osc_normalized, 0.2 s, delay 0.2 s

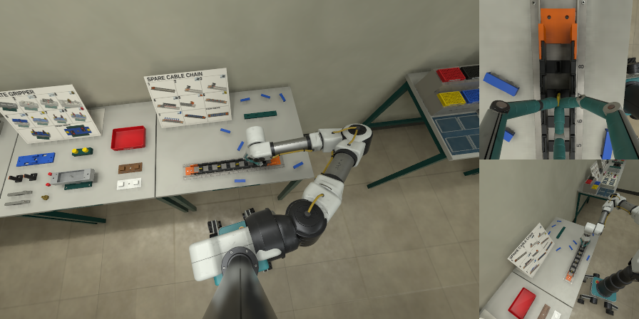R 391 -210 42, 0 -5 -100, -77 63 -3, 0, tips 0 -8 199, 5 3 198, -4 3 198. Base. Camera 33 -25 1095, 35 -10 -93, -28 -96 0

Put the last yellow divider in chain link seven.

[0.001, -0.005, -0.019, 0.000, 0.000, 0.000, 1.00, 0.000, 0.000, 0.000, 0.000, 0.000, 0.000, 0.000, 0.000, 0.000, 0.000, 0.000, 0.000]
